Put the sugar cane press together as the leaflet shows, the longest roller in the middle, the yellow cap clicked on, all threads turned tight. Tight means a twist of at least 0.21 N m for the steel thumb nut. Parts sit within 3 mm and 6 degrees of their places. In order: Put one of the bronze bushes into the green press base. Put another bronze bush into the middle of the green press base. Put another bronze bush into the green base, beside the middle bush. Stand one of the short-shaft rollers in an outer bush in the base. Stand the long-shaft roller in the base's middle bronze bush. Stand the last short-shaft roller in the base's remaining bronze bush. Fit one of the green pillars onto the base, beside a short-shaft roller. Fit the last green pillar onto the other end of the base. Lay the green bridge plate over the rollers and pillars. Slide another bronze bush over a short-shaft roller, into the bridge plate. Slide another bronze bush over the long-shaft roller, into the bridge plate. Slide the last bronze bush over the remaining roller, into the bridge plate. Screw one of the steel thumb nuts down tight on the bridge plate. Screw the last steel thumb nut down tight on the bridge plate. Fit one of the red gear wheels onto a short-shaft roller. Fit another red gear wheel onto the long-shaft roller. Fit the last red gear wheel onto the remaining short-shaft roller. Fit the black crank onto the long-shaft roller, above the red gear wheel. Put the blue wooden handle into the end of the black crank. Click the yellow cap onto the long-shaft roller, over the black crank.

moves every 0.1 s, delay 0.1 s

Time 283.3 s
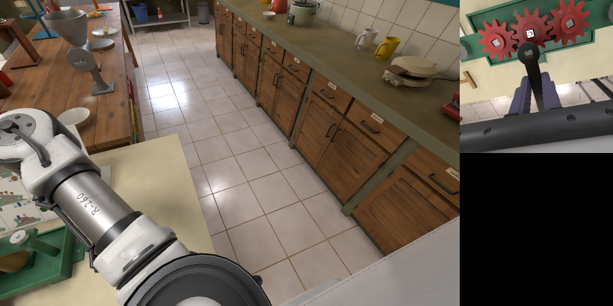C549 R345612264500600500593500537017e427553302 E478549

R501499501
R500500503
R500500506
R499501507
R500500506
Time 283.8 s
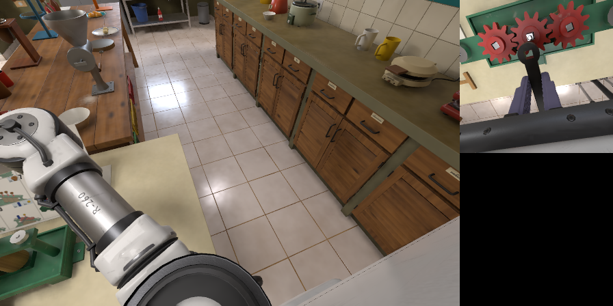C549 R345612266500600500593500537017e427553303 E478549

R500500506
R500500506
R499501506
R499501505
